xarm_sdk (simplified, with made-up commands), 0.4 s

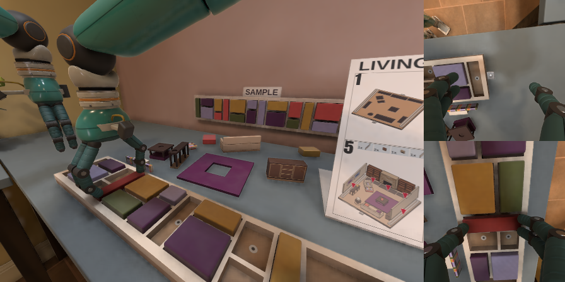R 499 142 49, 0 1 -100, -77 64 0, 78, tips 0 -50 145, 12 45 146, -12 45 146. L 624 320 104, 1 -1 -100, 75 66 0, 114, tips 0 66 146, 12 -65 147, -12 -65 147. Base. Camera 195 -14 229, 93 -14 -33, -15 -99 0
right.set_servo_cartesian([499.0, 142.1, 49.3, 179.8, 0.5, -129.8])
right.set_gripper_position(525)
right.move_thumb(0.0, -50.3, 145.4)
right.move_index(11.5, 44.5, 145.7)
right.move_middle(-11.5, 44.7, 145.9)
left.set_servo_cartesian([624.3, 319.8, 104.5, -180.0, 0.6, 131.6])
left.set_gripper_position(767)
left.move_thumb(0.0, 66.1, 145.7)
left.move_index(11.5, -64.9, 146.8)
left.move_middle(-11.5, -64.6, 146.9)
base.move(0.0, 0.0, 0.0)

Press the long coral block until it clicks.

right.set_servo_cartesian([480.0, 131.2, 88.0, 179.5, 0.5, -139.2])
right.set_gripper_position(523)
right.move_thumb(0.0, -48.3, 145.4)
right.move_index(11.5, 47.6, 146.2)
right.move_middle(-11.5, 47.9, 146.4)
left.set_servo_cartesian([626.1, 320.4, 104.9, -180.0, 0.7, 131.6])
left.set_gripper_position(768)
left.move_thumb(0.0, 66.6, 145.7)
left.move_index(11.5, -65.5, 146.6)
left.move_middle(-11.5, -65.0, 146.8)
base.move(0.3, 0.1, 0.0)
